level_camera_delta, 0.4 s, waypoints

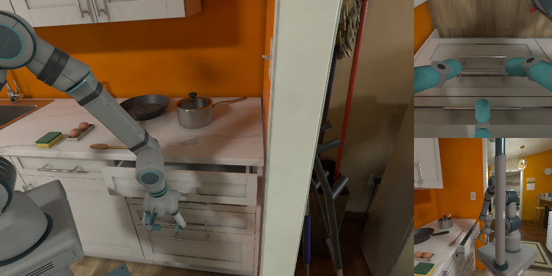R -184 692 619, 3 98 18, -77 -9 63, 63, tips 0 -41 178, 37 21 179, -35 20 179. Camera 1429, -4 50 87, 100 7 0

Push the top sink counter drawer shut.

R509501551501501500501t500500500i500500500m499501501
